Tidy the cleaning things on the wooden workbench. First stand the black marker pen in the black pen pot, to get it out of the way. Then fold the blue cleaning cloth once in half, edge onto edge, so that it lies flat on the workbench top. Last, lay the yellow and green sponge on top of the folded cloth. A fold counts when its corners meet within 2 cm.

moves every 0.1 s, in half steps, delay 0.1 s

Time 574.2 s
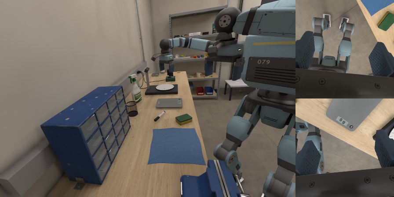C523 R528555500500600500445500583094e583513584 L565537377500600500445500583094e643510318

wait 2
R496504505
R487512513499504497500
R480522521497506497500
R475532525497506495500
R472544529496506492500
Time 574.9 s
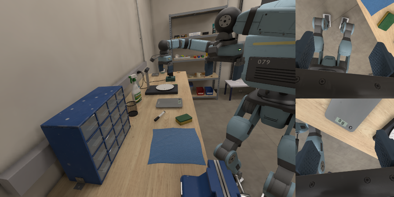C523 R526557503501600499447502585094e583517585 L565537377500600500445500583094e643510318

R469554530496508492500e493568502
R467564525497508491500
R465576518497506489500e483586488
R466588508498502487500e478590478
R469594492499498485500e473592468
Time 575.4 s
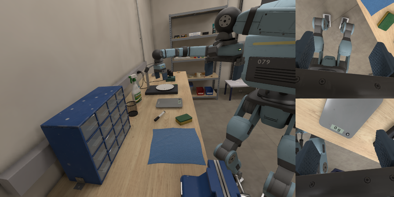C523 R516576510511599495453510588094e580541583 L565537377500600500445500583094e643510318

R472598476501496484500e464588455
R474598458503492484500e460584443
R477594442505488485500e454578430
R480586428508486488500e450568420
R481574418510484489500e450556414
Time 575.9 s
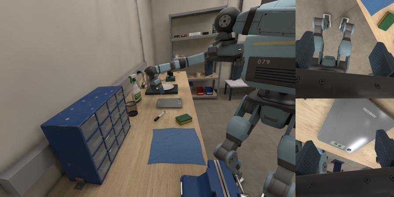C523 R509600501526597497450516585094e571560570 L565537377500600500445500583094e643510318

R485562413511480491500e450544408
R486550409513478494500e451532406
R488536410514478496500e455520407
R488522414513480498500e458510410
R488512420515482501500e464500417
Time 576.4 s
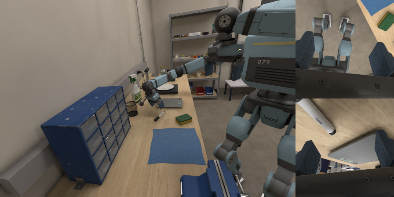C523 R505616475533593516434510575094e555572540 L565537377500600500445500583094e643510318

R491506432514482502500e470496425
R492500442512484502500e478494438
R494498456509490503500e481492449
R494496466508492503500e487490464
R498496480504494501500
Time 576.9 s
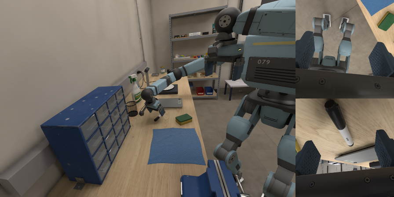C523 R502617459528591531425501566094e549570524 L565537377500600500445500583094e643510318

hold
R500500500
hold
hold
R496524501500500500468e499498497
R492546504e497496495
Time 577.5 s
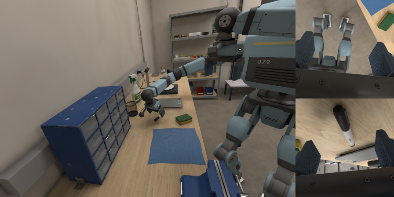C523 R502617457527591532423500564094e548570523 L565537377500600500445500583094e643510318

R495550503e501502496
R497540501
R500524500
hold
hold
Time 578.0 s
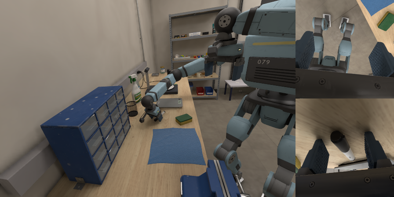C523 R501627457527590533423500564062e548571521 L565537377500600500445500583094e643510318

R500500500500502500460
R500500500500502500460
R500500500500500500460
R500500500500498500460
R500500500500500500468
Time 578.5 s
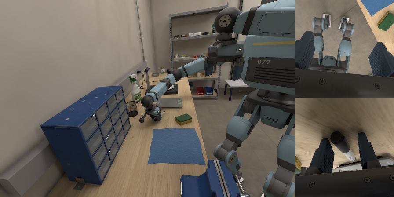C523 R501627457527591532424500565032e548571521 L565537377500600500445500583094e643510318

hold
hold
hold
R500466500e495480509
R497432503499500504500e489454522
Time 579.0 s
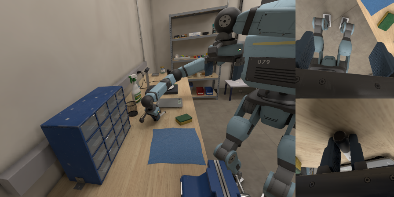C523 R501627457528590532424500565019e548571521 L565537377500600500445500583094e643510318

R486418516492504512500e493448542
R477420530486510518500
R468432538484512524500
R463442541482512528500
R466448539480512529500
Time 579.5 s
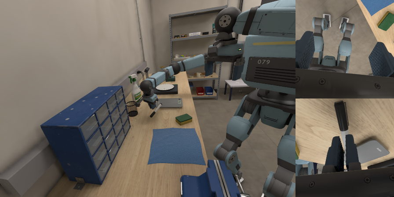C523 R495606464514597521429495570000e548560533 L565537377500600500444500583094e643510318

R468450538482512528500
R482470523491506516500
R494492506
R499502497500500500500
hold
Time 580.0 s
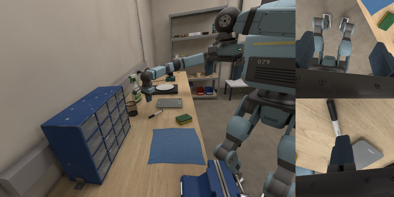C523 R490598470499599511434492575000e552555544 L565537377500600500445500583094e643510318

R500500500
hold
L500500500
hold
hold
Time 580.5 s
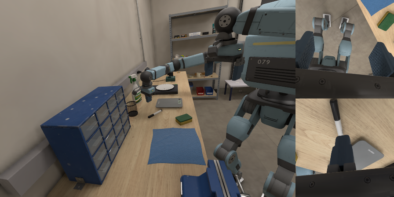C523 R490598470499599511434492575000e552555544 L565537377500600500445500583094e643510318

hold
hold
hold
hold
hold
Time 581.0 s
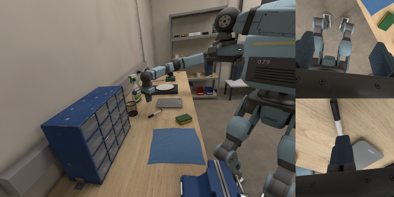C523 R490598470499599511434492575000e551555544 L565537377500600500445500583094e643510318

hold
R503514499505502491526
R503532497508506482540
R504544495512508477540
R504550495513508473540
R504552493513510473522
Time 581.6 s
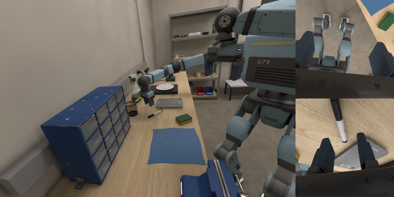C523 R491605469514598517437495577050e550558539 L565537377500600500445500583094e643510318

R504550493513508475500
R504542495511506480500
R503530497507506485500
R503516499
R500504500501500498500
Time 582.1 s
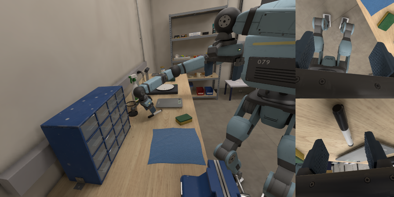C523 R492617468534591524442500581062e547564526 L565537377500600500445500583094e643510318

R500500500
hold
R500504500
R499524502500496500500
R499544502500492500500
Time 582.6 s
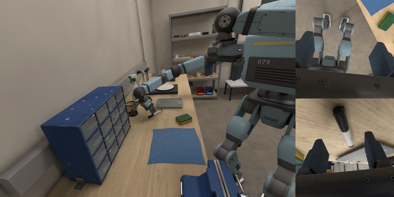C523 R492617468534591524441500581062e547564526 L565537377500600500445500583094e643510318

R500548500
R500540500500498500500
R500524500
hold
hold
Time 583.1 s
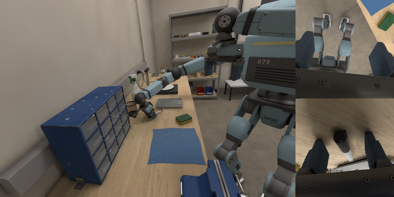C523 R492627468534591526439500579062e548568524 L565537377500600500445500583094e643510318

R500498500500500500460
R500500500500500500460
R500500500500500500460
R500500500500500500465
hold
hold
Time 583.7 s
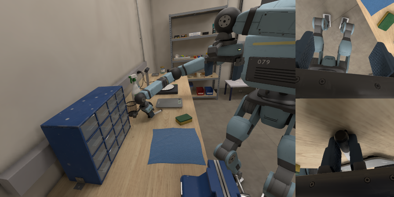C523 R492627468533591526439500579017e548568524 L565537377500600500445500583094e643510318

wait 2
R500466500e495480509
R497432501499500504500
R489416509496504513500
R480420517491510522500
R472430520488512530500
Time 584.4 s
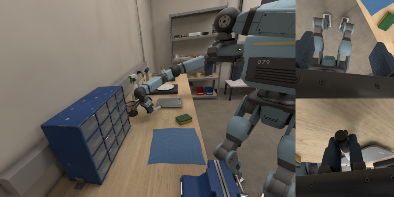C523 R491615469529593524439498580017e547563528 L565537377500600500445500583094e643510318

R470442522487512532500
R470448522487512532500
R472448520487512532500
R472446520487512532500
R470446522487512532500
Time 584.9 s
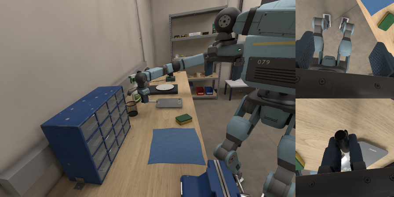C523 R483599475503599511451492587017e551556542 L565537377500600500445500583094e643510318

R470448522487512532500
R470448522487512532500e518476542
R470450520487512532500
R468452519487512532500
R467458517487512532500
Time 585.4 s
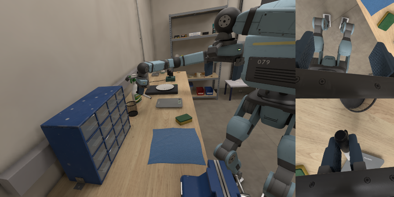C523 R474583481470595499465490593017e556550554 L565537377500600500445500583094e643510318

R465462516487512532500
R464468513487512532500
R463474511487512532500
R458484505487512532500
R455492502487512532500
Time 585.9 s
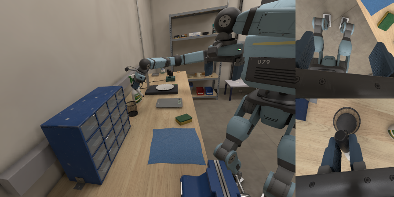C523 R465574484445584494478492597017e558549559 L565537377500600500445500583094e643510318

R454502499487512532500
R456506498488512530500
R465506497490510524500
R476506496494506517500
R488502498
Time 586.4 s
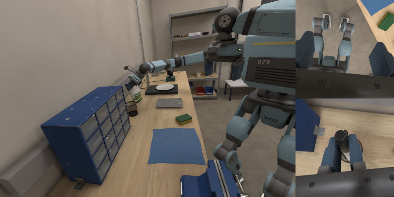C523 R452574484423563493491500600017e558552558 L565537377500600500445500583094e643510318

R497500501499500502500
hold
hold
R500526500500502500500
R498554499e501508498
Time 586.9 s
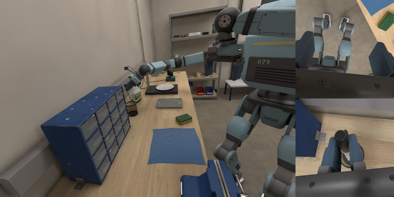C523 R451574484422562493491500600017e559553558 L565537377500600500445500583094e643510318

R498568499
R500566500
R502560501
R500546500
R500538500
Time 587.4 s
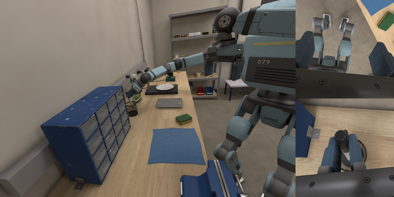C523 R451592484422562494492500600017e559557557 L565537377500600500445500583094e643510318

R500534500
R500532500
R500528500500500500523
R500516500
hold
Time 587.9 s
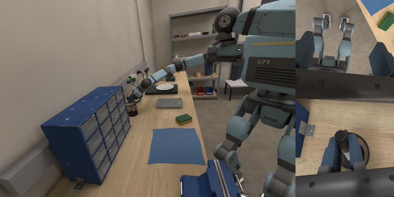C523 R451600484421562494492500600017e559560556 L565537377500600500445500583094e643510318

hold
hold
hold
hold
hold
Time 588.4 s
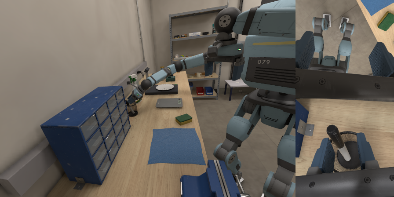C523 R451601484422562494492500600040e559560556 L565537377500600500445500583094e643510318

R525480502 L495528515500508500487
R548462501500500500497 L490558530498516499470
R564462490501500492500 L488578542498520499500
R571474471500502481500 L487586546498522499474
R561500449498504474496e488494485 L484592547498524499500
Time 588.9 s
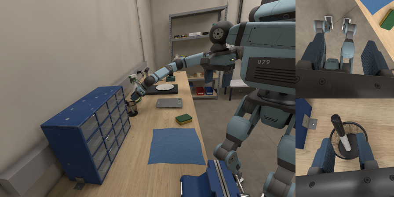C523 R462594483424565494492500600037e562556561 L563550384500600499455501589054e638518322

R547524435498506468492 L484592547500524500483
R540536429497506465500 L484592549500524500500
R540538429497506465496 L484592549497524501494
R540536429499506466500 L484590547497524501500
R541536427499506466500 L486588548498522499500
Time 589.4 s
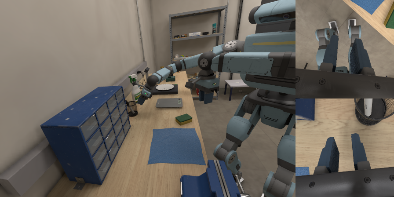C523 R474600467444583495498504600025e557560552 L559574397500600497475503597024e632528330

R542538423497506465500 L484590547500520500500
R545540422497506465500e478524432 L484592549500522500500
R545538422499506466500e481522430 L486590548498522499500
R545538420499506466500e485526425 L486588548497520501500
R547538421498504468500e489528425 L484588547499518502500
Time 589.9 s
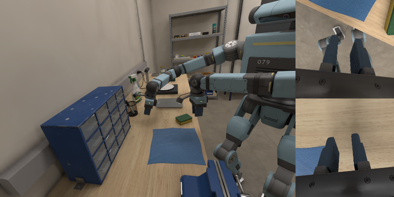C523 R486610446474596496505506600025e550567533 L555599410501600496496504600024e626541343

R543536426497504470500e493526430 L486582544500518500500
R535528440497504476500e496522442 L490566537498514499500
R525520458499502483500e497514457 L492546525497510501500
R513510479499502491500 L496522513499506502500
R504502493
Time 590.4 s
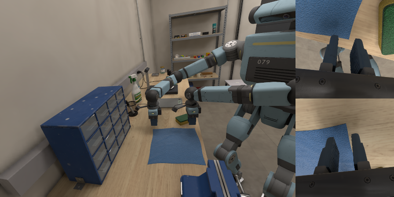C523 R497619427499600495511505599025e549574515 L551619421500600494511506599024e623552357

hold
hold
R499520502500496500500 L496520499500498500500
R501538504500492500500 L492538499500496500500
R501540504 L494540500500496500500
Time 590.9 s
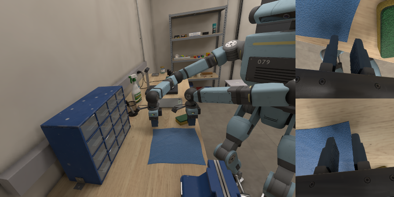C523 R497622427500600494509506599025e549575515 L551622421499600495510505599024e623554359

R499532504500496500500 L496532501
R500526500 L499526502
R502522501 L500522500
R500514500 L500514500
hold
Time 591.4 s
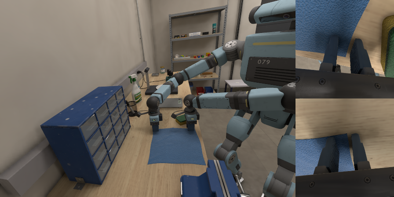C523 R497629428500600494506506600025e550578515 L550629421499600495509505599024e624558361

hold
R500508500500500500475 L500508500500500500477
hold
hold
hold
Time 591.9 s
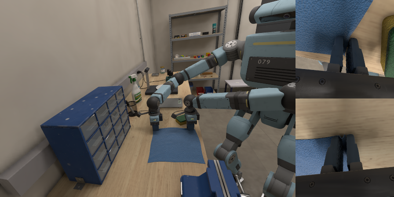C523 R497629428499600495506505600002e550578515 L550629421499600495509505599002e624558361

hold
hold
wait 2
R496482486 L498482487
R494454473498502499500 L495456471
R493436458494502500500 L494438456503500499500
